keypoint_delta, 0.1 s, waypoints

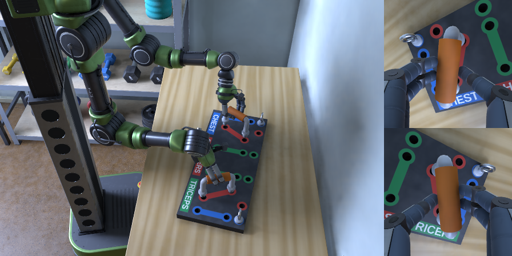R 79 1178 899, 40 91 -15, 19 -24 -95, 27, tips 0 -21 145, 12 23 147, -12 22 147. L 171 1178 1229, 38 92 -4, -66 24 -71, 27, tips 0 22 145, 12 -22 146, -12 -22 147. Base. Camera 2122, -1 72 70, 100 1 0

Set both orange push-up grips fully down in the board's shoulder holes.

R501506503503496492501504520t500510497i500491498m500493498 L498506496508496507492504485t500491497i500508498m500508498 B500501500
